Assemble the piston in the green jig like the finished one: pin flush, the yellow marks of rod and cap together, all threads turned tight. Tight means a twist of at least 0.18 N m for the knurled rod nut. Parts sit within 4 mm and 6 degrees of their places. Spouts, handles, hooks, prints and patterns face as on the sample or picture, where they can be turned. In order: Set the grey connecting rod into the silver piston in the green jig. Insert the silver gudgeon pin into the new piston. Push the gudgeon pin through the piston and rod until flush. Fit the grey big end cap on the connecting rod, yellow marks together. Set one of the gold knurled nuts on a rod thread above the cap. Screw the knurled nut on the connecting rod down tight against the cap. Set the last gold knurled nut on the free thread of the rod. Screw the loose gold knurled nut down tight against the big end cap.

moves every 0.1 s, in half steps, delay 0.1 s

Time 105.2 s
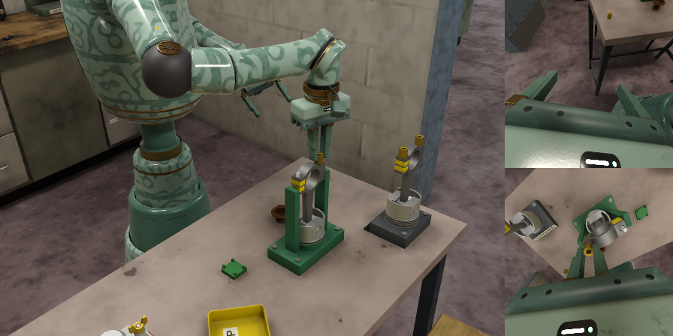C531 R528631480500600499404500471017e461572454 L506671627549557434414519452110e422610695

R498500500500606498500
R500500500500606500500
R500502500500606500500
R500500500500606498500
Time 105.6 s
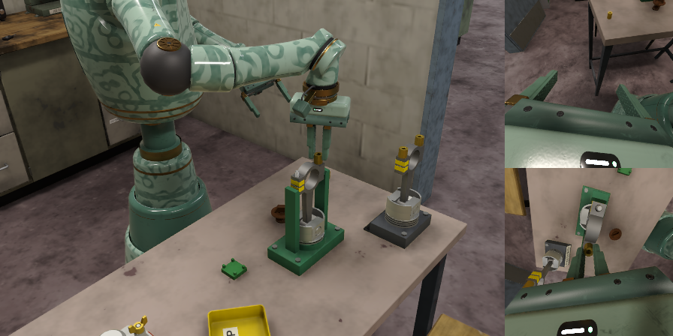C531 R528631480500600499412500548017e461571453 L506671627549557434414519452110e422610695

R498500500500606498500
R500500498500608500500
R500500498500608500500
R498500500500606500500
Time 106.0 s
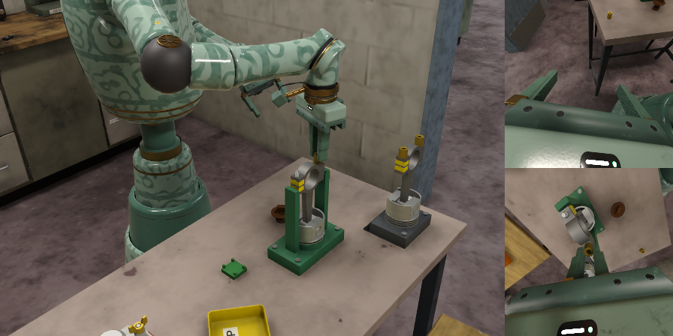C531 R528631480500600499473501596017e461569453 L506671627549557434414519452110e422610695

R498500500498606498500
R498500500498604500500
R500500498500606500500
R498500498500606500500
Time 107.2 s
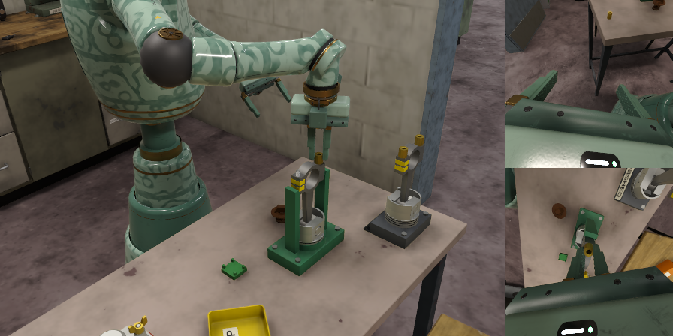C531 R528632480501600499598499478017e461567453 L506671627549557434414519452110e422610695

R498500500500498502511
hold
R500500500500500500500
R500498500
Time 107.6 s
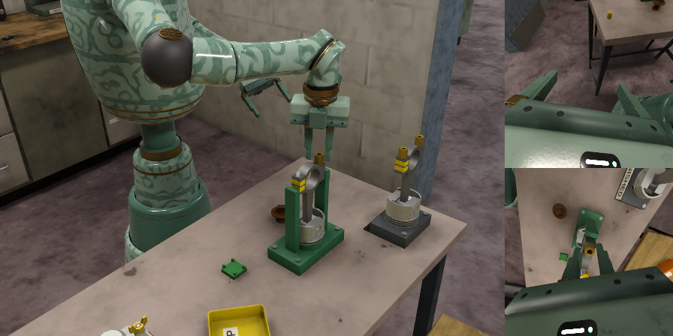C531 R527632480500600499598500479028e461567453 L506671627549557434414519452110e422610695

R500496500500494500500
R500498500500458500500
R500500500500420500500
R500500500500400502500
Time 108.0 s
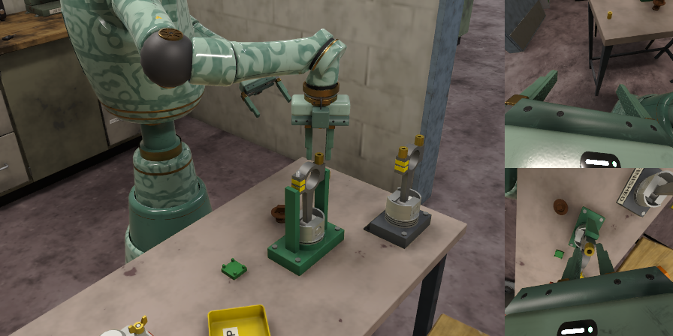C531 R527632480500600499600500509028e461567453 L506671627549557434414519452110e422610695

R500498500500398502500
R500498500500396502500
R498498500500396500500
R498500500500398500500
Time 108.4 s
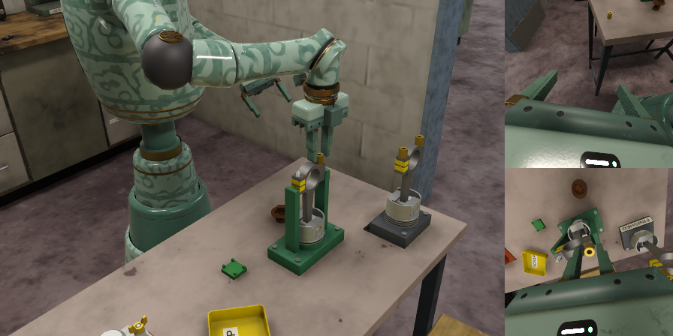C531 R527631480500600499565501576028e461568453 L506671627549557434414519452110e422610695

R500500500500398502500
R500500500500398502500
R500500500500398502500
R500498500500398502500
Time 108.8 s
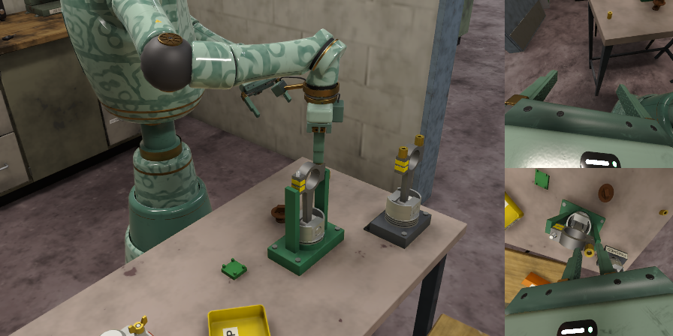C531 R527632480500600499504501600028e461569453 L507671627549557434414519452110e422610695

R500498500500398502500
R498500500500398500500
R498500500502396500500
R500500500500396502500
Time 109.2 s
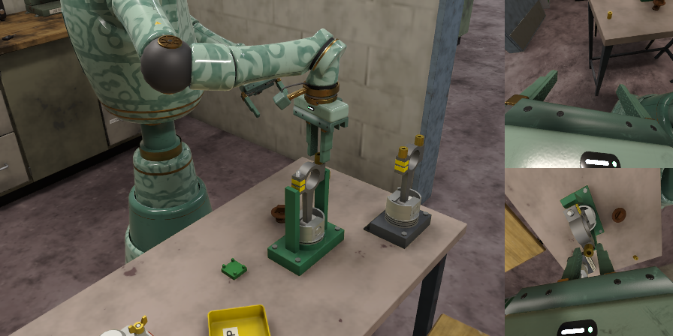C531 R527631480500600499427501568028e460570453 L506671627549557434414519452110e422610695

R500500500500398502500
R500500500500398500500
R500498500500398500500
R500498500500398500500
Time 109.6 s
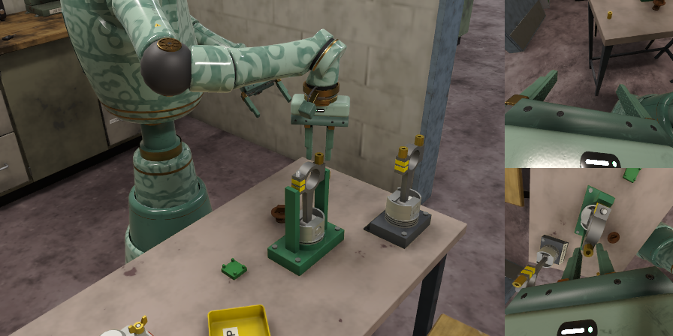C531 R528631480500600499400500498028e460571454 L506671627549557434414519452110e422610695

R498500500500398502500
R500500500500398502500
R500500500500406500500
R498500500500440500500
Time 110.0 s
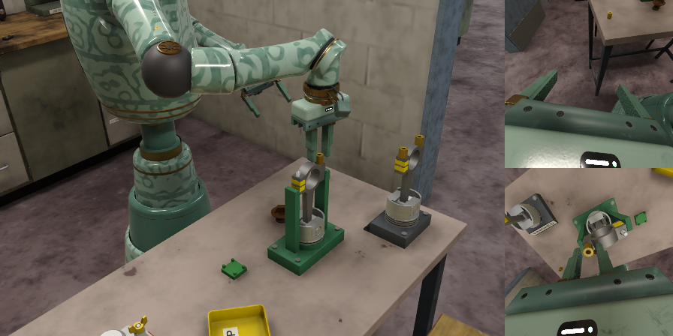C531 R528632480500600499428499431028e460573454 L507671627549557434414519452110e422610695

hold
R500498500
R500498500500500500500
hold
R500500500500500500473
hold
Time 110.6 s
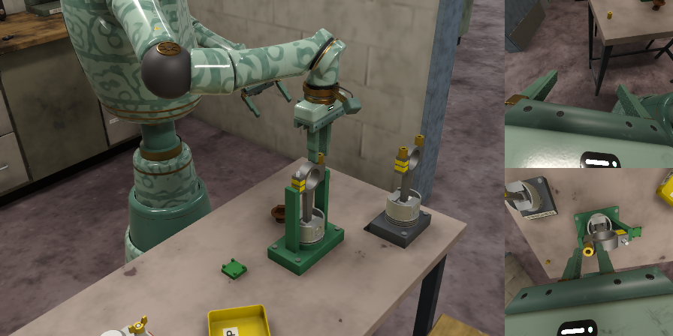C531 R527631480500600499435499424028e460573454 L506671627549557434414519452110e422610695

R502500502500508500500
R502500500500546500500
R500498500500588498500
R500498500500606498500
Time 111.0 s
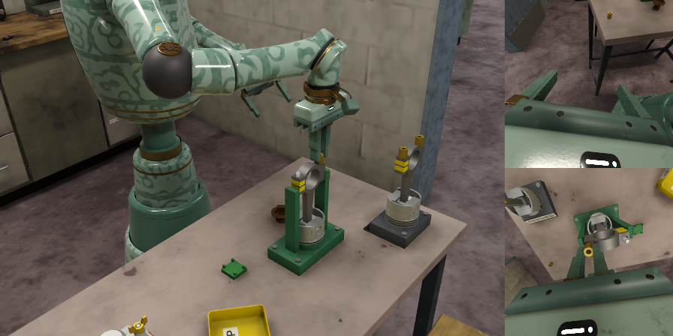C531 R528632480500600499419499441016e461572454 L506671627549557434414519452110e422610695

R500500500500610498500
R500500500500610498500
R498500500500610498500
R500500500500610498500
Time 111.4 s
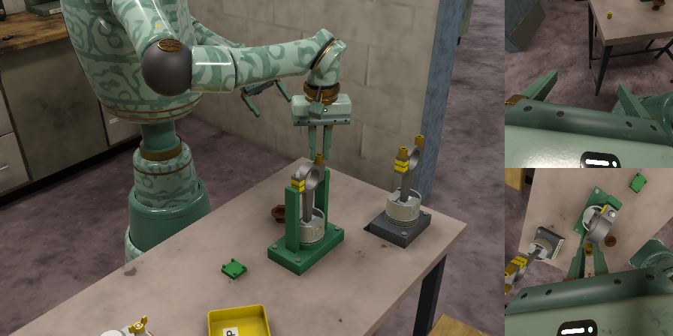C531 R528632480500600499402500519016e461571453 L506671627549557434414519452110e422610695

R500500500500610500500
R500500500500610500500
R498500502500610498500
R498500502500610498500
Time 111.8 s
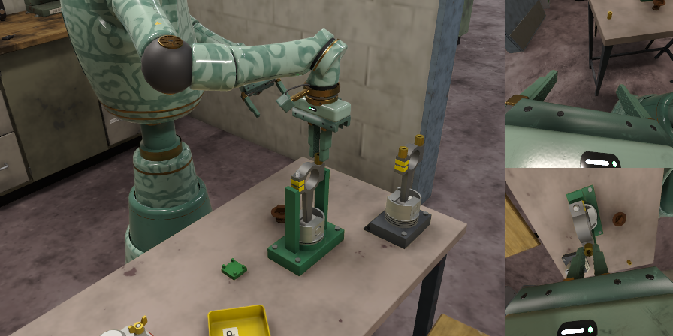C531 R528632480500600499448501585016e461570453 L507671627549557434414519452110e422610695

R498498500500608500500
R500498500502612500500
R500500502502612498500
R500500502500612498500
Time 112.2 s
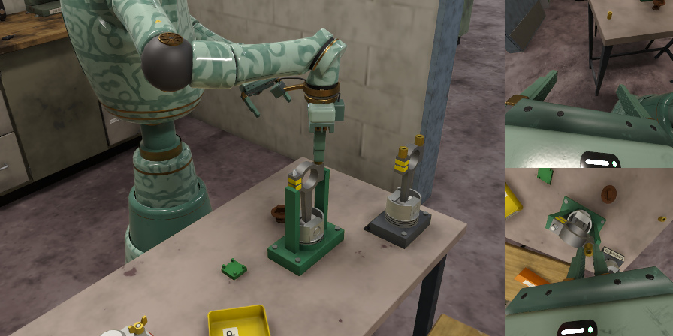C531 R528632480500600499525501597016e461568453 L506671627549557434414519452110e422610695

R500500502500614500500
R500500502502616500500
R499500504502604498500
R501500504500568498500
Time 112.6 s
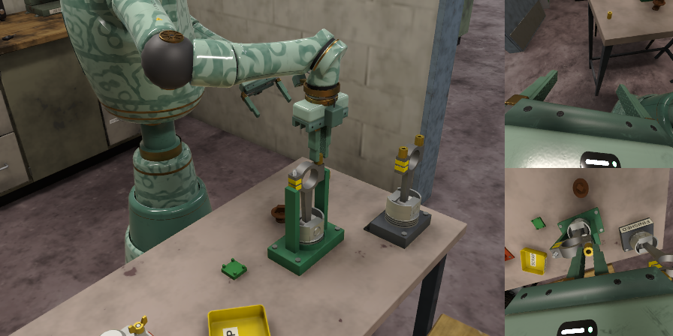C531 R527632480500600499588500548016e461567453 L506671627549557434414519452110e422610695

hold
hold
hold
R502500502500532500500
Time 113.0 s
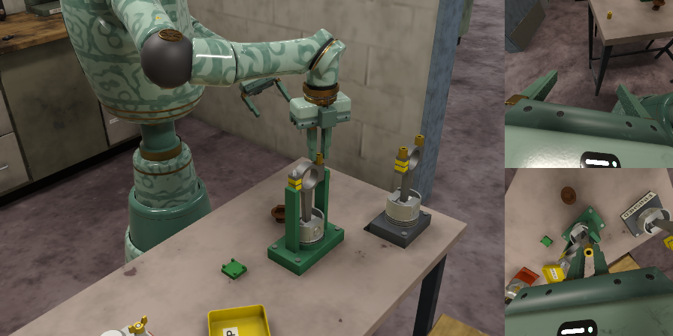C531 R527632480500600499595500530017e461567453 L506671627549557434414519452110e422610695

R502500502500560500500
R502500502500572500500
R502500502500568498500
R502500502500542498500
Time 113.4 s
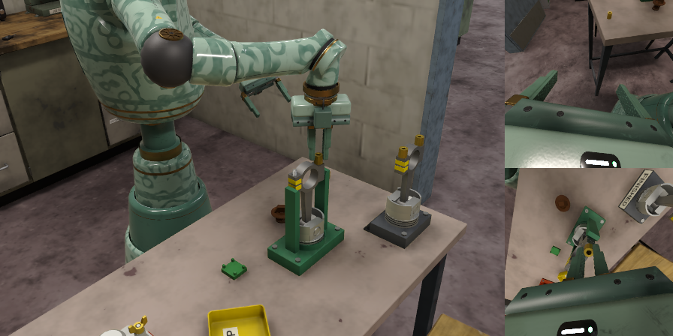C531 R527632480500600499599500490016e461567453 L506671627549557434414519452110e422610695

R502500500500514500500
R500498500500494502500
R498498500500484502500
R498498500500484500500
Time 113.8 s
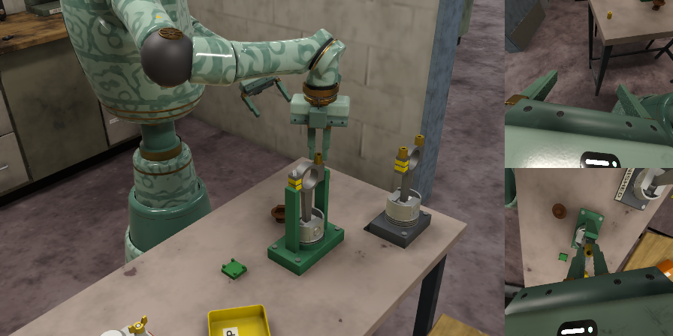C531 R527632480500600499598500483016e462567453 L506671627549557434414519452110e422610695

hold
hold
hold
R498500500500500500521
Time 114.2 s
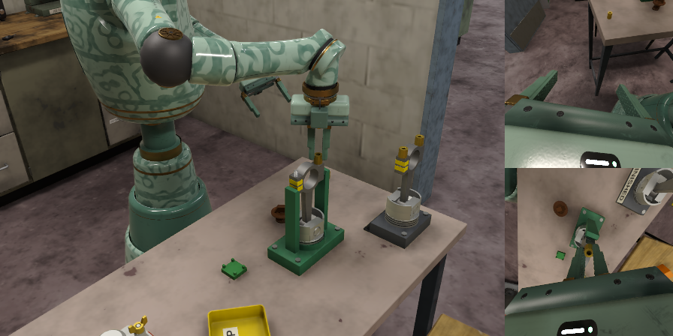C531 R527632480500600499599500487016e461567453 L506671627549557434414519452110e422610695

hold
hold
hold
R500496500
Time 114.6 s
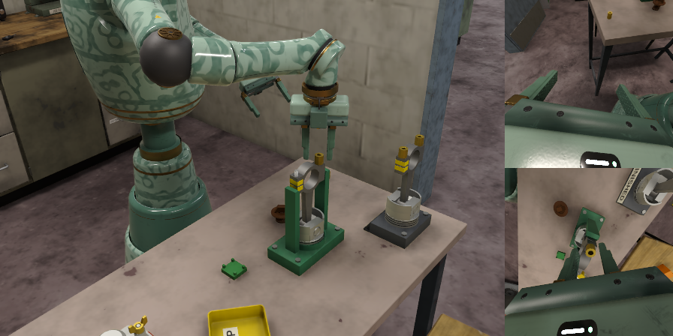C531 R527632480500600499599499487037e461567453 L506671627549557434414519452110e422610695

R500486500
R500474502500498500500
R503464514500494500500
R505466530500490500500
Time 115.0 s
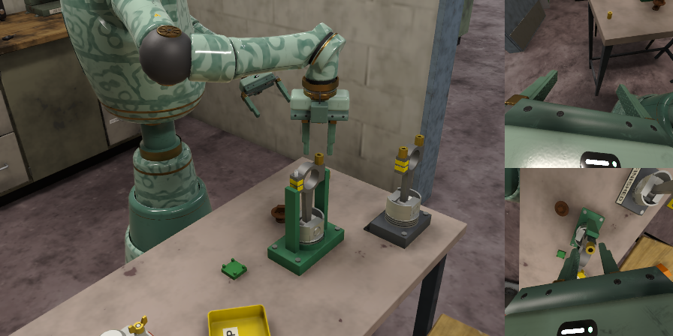C531 R527627482501600499599499489037e461565452 L506671627549557434414519452110e422610695

R511498557500480500500
R515534579500470500500
R518550592500466502500
R519550596500466502500
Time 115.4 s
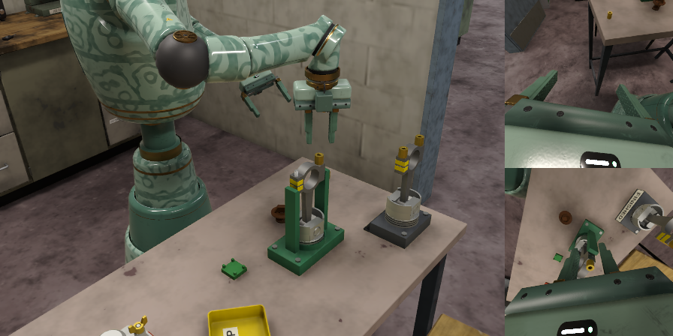C531 R530631497500600499600500509037e470572458 L506671627549557434414519452110e422610695

R519548594500466500500e546554551
R517548595502466498500
R517548595502466498500
R516548593502466500500
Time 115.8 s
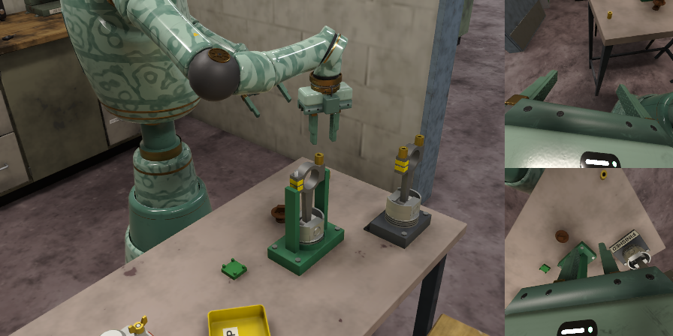C531 R535642518500600499594500534037e480583470 L506671627549557434414519452110e422610695

R518550590500466500500
R517556588500466498500
R516562582502466498500
R514570575502466500500
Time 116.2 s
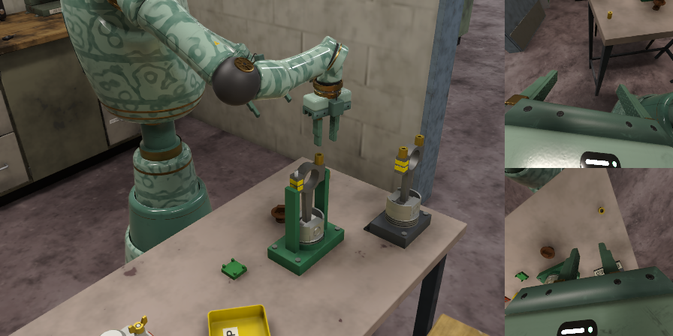C531 R539655537500600500582500557037e488592486 L507671627549557434414519452110e422610695

R512576565502468500500
R510580555502470498500
R505572534500480498500
R503560516500490498500
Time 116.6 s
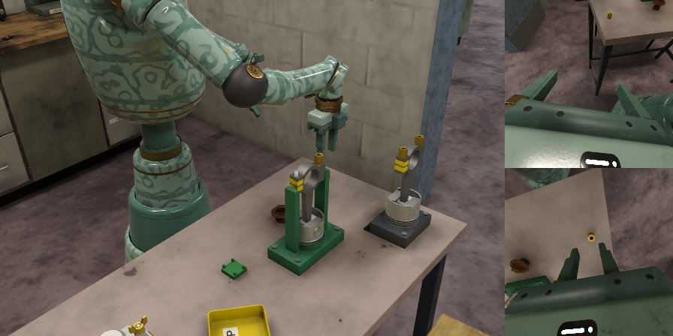C531 R541671548499600500569501573037e489599501 L507671627549557434414519452110e422610695

R501544504
R500530500
R500516498
R500510500
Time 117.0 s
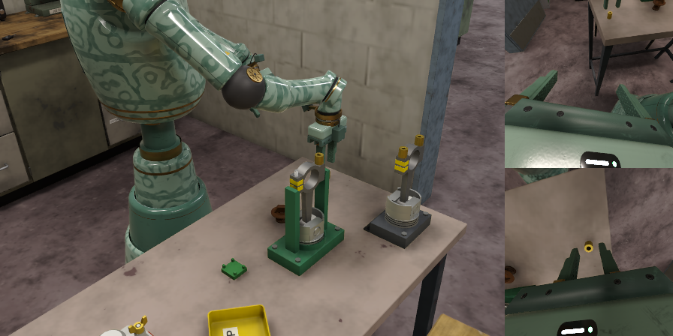C531 R541678549500600500568500574037e488602504 L506671627549557434414519452110e422610695

hold
hold
hold
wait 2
R501506496
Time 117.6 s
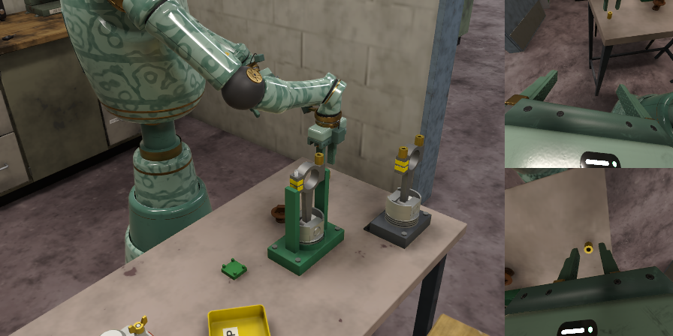C531 R541679549500600500568500574037e488602504 L506671627549557434414519452110e422610695

R504514491
R504520491
R503522493
R502520498
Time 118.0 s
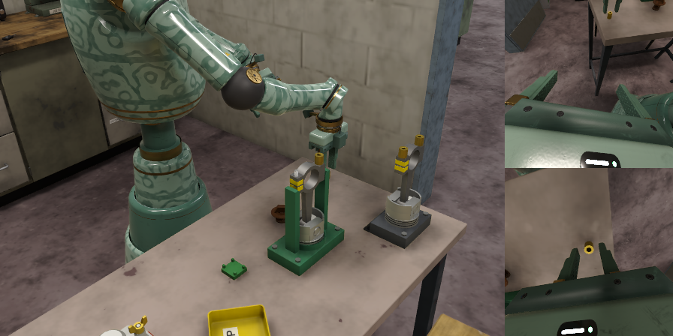C531 R542683547500600500568500574037e488603506 L506671627549557434414519452110e422610695

R500512500
R500506500
hold
hold
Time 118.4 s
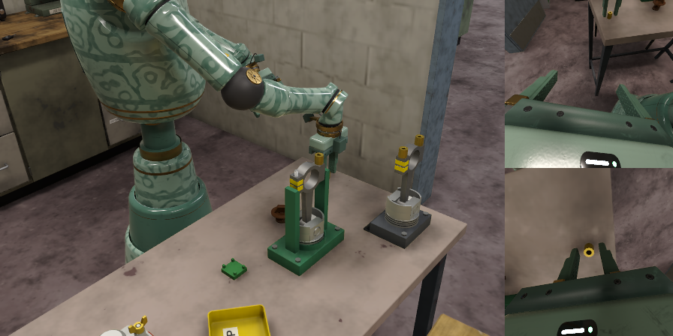C531 R542685547500600500568500574037e488603507 L506671627549557434414519452110e422610695

hold
R500498500500500500464
hold
hold
hold
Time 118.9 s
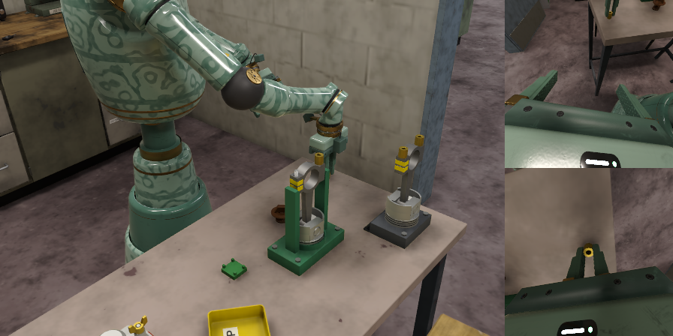C531 R542685547500600500568500574016e488603507 L506671627549557434414519452110e422610695

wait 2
R500494498
R500482498
R497464495500496500500
R494444483500490500500
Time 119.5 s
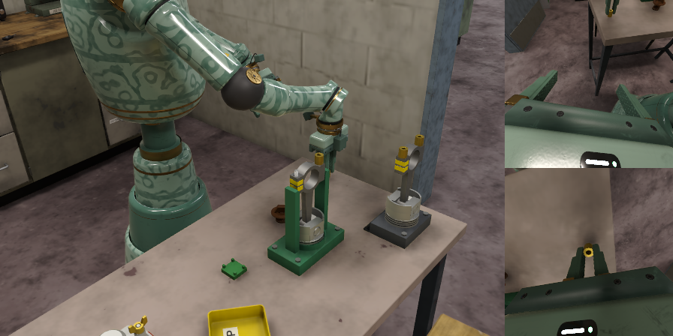C531 R542681547501600500567500574016e488602504 L507671627549557434414519452110e422610695

R490428465500480500500
R483418452500472500500
R479418443500468502500
R479418435500466502500
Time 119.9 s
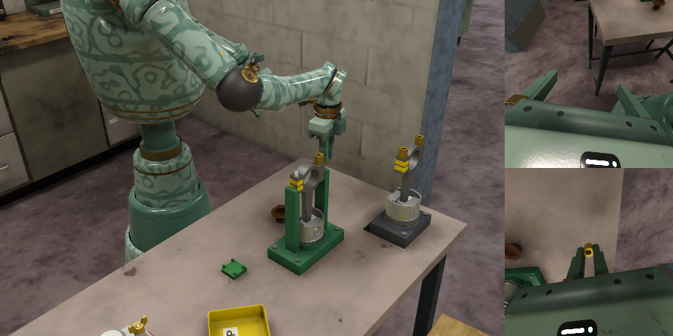C531 R539667539502600500555499584016e487598493 L507671627549557434414519452110e422610695

R478422429500466502500
R476428428498466502500
R477428423498466502500
R476430421500466502500
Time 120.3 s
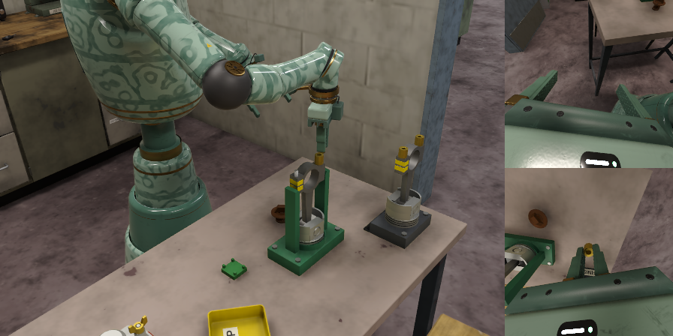C531 R535650524501600500532500595016e482589477 L506671627549557434414519452110e422610695

R474434420500464502500
R474434420500466502500
R474436418500466502500
R476438417498466502500
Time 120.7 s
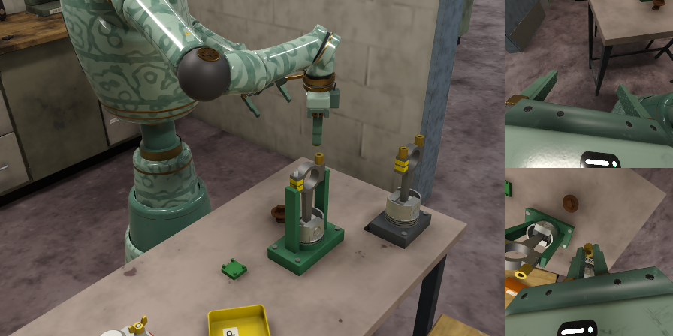C531 R529634505501600501504499600016e471576460 L506671627549557434414519452110e422610695

R475442415498466502500
R473444414500466500500
R472450410500466500500
R471458408500466502500
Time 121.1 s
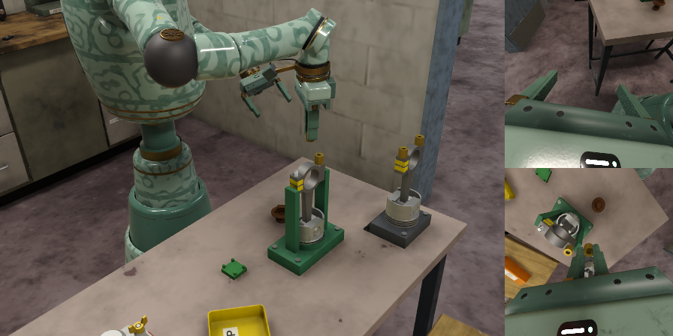C531 R524623489501600500481500598016e462567453 L507671627549557434414519452110e422610695

R471472408500466502500
R472488412500468500500
R476506429498474500500
R487526458498486500500
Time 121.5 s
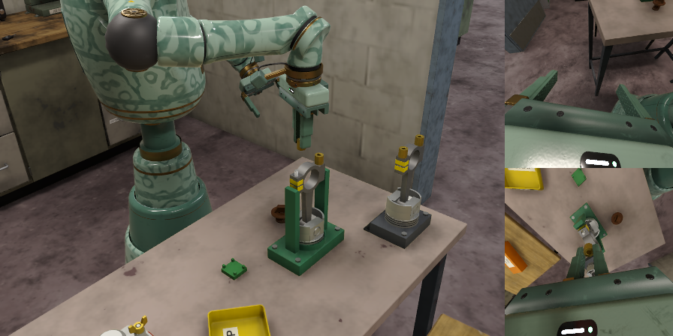C531 R517619468500600500456500590016e448556447 L506671627549557434414519452110e422610695

R497536484500494500500
R499532496
R498520500
R498512502
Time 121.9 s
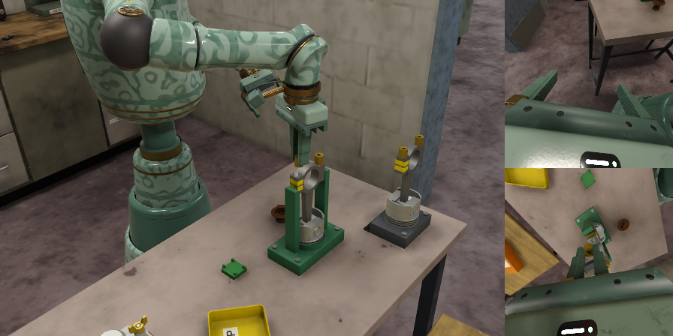C531 R516626466500600500454500589016e448557447 L507671627549557434414519452110e422610695

hold
hold
R500500500
hold
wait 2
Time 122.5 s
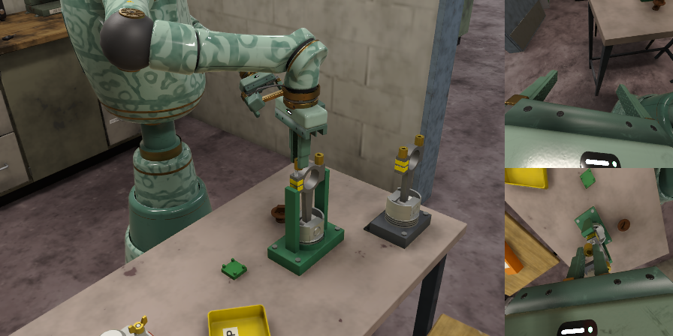C531 R516627466500600500454500589016e448557447 L506671627549557434414519452110e422610695

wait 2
R498500502
R497504507
R496508511498500500500
R497512513
R497512507
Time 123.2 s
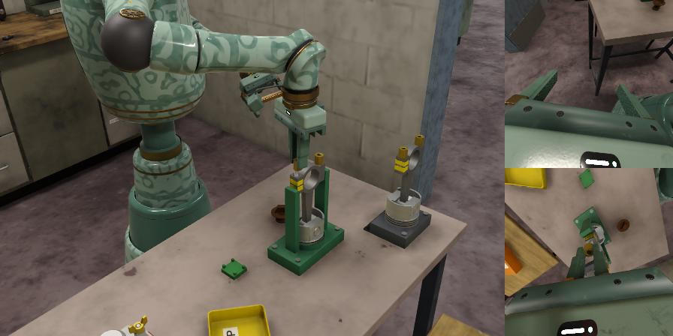C531 R516628468500600500454500589016e449558447 L506671627549557434414519452110e422610695

R497512503
R498512500
R500512500
R500508500
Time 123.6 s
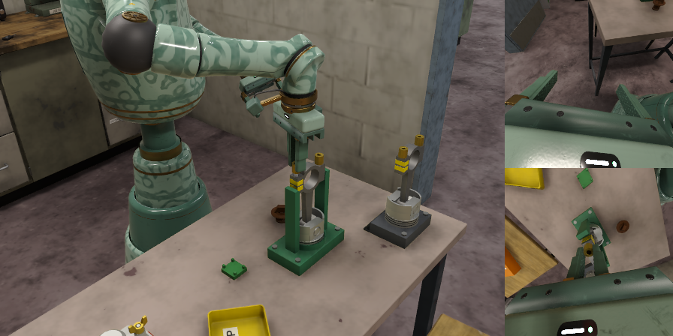C531 R516630469500600500454500589016e449559448 L506671627549557434414519452110e422610695

hold
R500508500500500500500
hold
hold
R500508500500546500500
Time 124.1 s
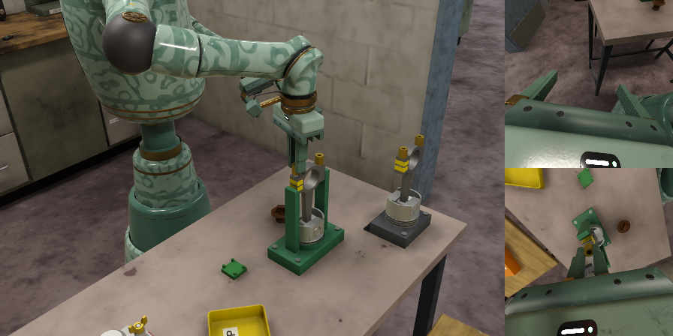C531 R516631469500600499454501589016e449559448 L506671627549557434414519452110e422610695

R500508500500590500500
R500508500500608500500
R500508502500612500500
R500506502500612500500
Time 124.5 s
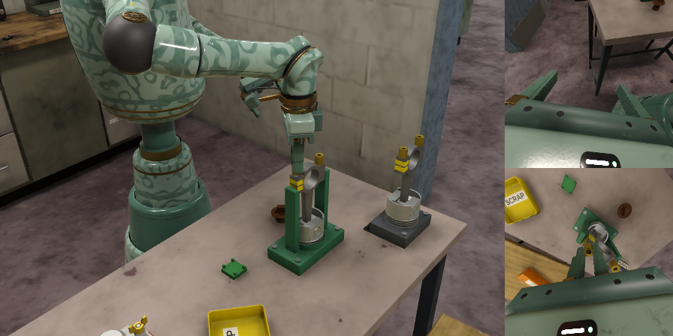C531 R516631468500600499515501599016e449559448 L506671627549557434414519452110e422610695

R500506502500610500500
R500506502500610498500
R501506504500610498500
R501506504500612500500
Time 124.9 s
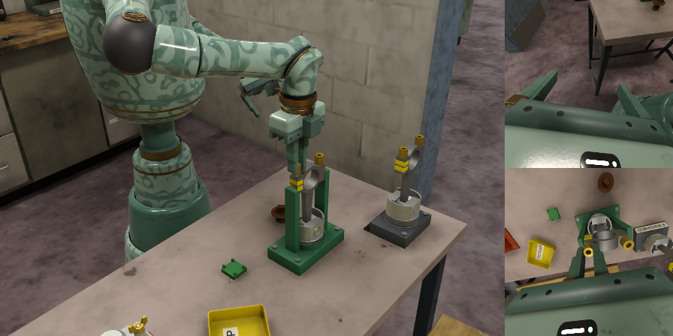C531 R515631468500600499583501556016e449559447 L506671627549557434414519452110e422610695

R503506503500612500500
R503506503500612498500
R503506505500604498500
R503506505500564500500
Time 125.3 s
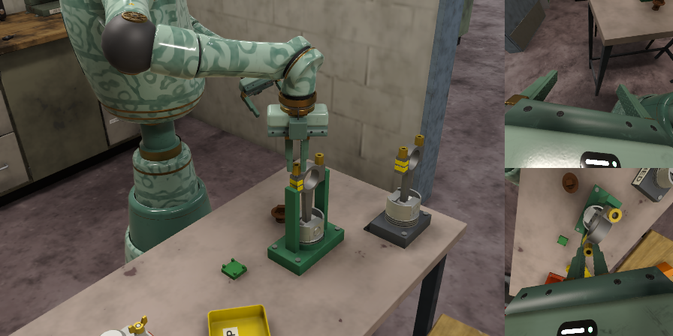C531 R515631468500600499598500478016e449559447 L506671627549557434414519452110e422610695

R503506505502524500500
hold
hold
R505506505502500500512
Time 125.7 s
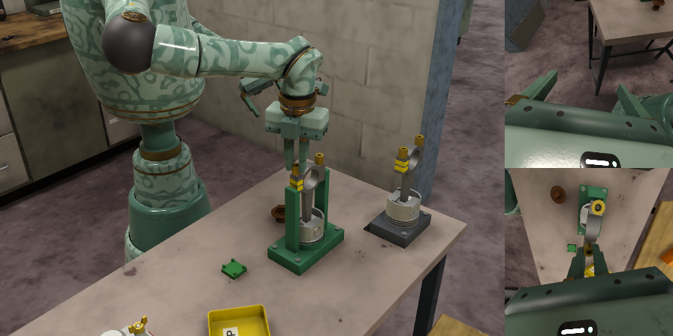C531 R515631468500600499592500460016e449559447 L506671627549557434414519452110e422610695

hold
hold
hold
hold
